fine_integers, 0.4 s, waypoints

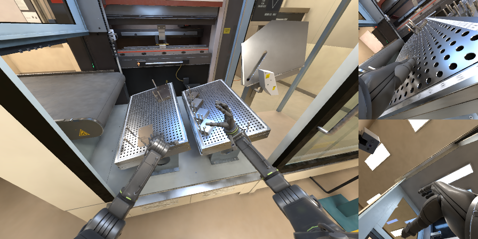R 503 -229 1064, 22 94 27, -8 -25 96, 81, tips 13 -10 103, 18 88 105, 3 90 105, -11 91 103, -24 88 86. L 601 -1 812, 24 -12 -96, -94 -29 -20, 25, tips 47 -87 62, 22 -121 81, 4 -129 85, -15 -122 82, -33 -101 74. Camera 138 -18 1355, 77 -15 -62, -19 -98 0
50286,-22857,106386,1881,17830,23351,8060,1269,-1013,10316,1810,8783,10469,324,8986,10533,-1096,9051,10255,-2396,8774,8585,60060,-59,81237,-24470,18404,-4128,2509,4657,-8711,6235,2246,-12051,8109,358,-12910,8506,-1502,-12185,8182,-3330,-10130,7409

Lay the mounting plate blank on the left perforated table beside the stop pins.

50314,-22848,106370,1884,17842,23341,8034,1278,-942,10361,1811,8948,10465,329,9004,10530,-1090,9047,10258,-2387,8787,8583,60209,602,82162,-24414,18081,-4355,2380,4653,-8709,6240,2180,-11982,8181,209,-12722,8709,-1491,-12152,8221,-3374,-10293,7164
